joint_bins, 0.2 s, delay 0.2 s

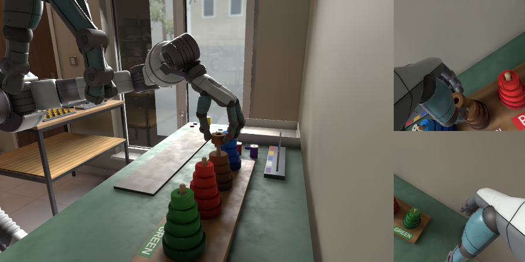R joints 137 46 -61 96 73 -101 44, 784 -230 1214, 0 0 -100, 100 0 0, 119, tips 21 -14 152, 30 130 154, 6 130 155. L joints 133 44 -81 93 68 -78 49, 882 188 1027, 0 0 -100, -100 2 0, 36, tips 21 -28 153, 30 -83 154, 6 -86 154. Torso joints 285. Base. Camera 1054 -468 1246, -32 90 -29, 94 33 -1

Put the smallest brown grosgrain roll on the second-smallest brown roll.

127 128 128 129 128 129 128 255 128 128 128 128 128 128 128 128 128 126 128 127 129 127 130 129 46 128 128 128 128 128 128 128 128 128 130 128 128 128
